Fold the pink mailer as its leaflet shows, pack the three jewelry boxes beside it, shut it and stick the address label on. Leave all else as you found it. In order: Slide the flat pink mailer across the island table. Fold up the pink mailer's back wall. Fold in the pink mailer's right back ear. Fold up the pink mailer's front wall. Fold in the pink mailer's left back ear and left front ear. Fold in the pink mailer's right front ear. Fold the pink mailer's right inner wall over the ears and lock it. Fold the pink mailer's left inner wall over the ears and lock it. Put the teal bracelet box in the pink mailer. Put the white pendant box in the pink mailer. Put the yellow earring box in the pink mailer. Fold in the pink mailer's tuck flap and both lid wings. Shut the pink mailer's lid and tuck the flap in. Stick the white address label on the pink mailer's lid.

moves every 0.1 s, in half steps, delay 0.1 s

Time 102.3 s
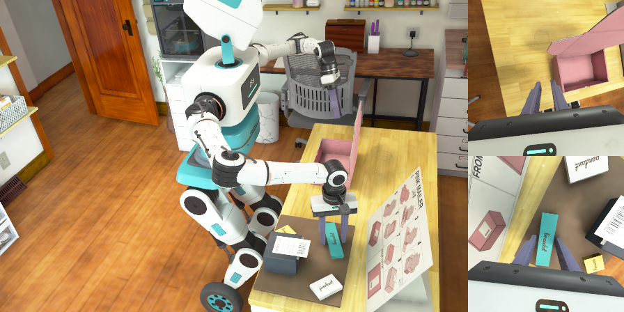C535 R547764498500600500400500499042e475678490 L577734635514594468463475411026e551691727

hold
hold
R500500500500500500497
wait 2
R500454500
R499408502e487462498
R500390513
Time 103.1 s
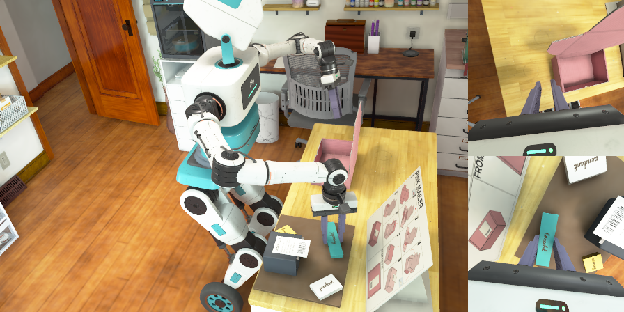C535 R547760498500600500400500499036e474677490 L578734635514594468463475411026e551691727

R500400529500502500500
R501424558500506500500
R502448585501510503500
R502470603501510503500
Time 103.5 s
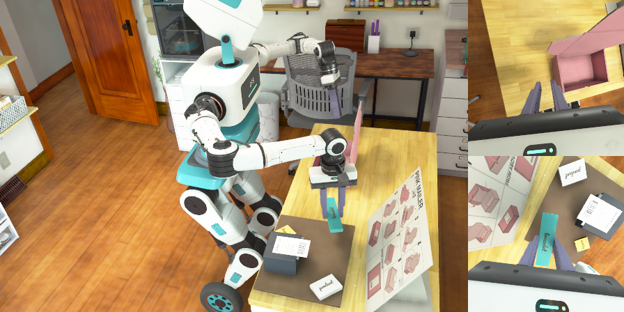C535 R547741502501600500400501500036e473669490 L577734635514594468463475411026e551691727

R502484607500510500500
R502492607500512500500e542480520
R504496608502512501500
R508498610502512501500
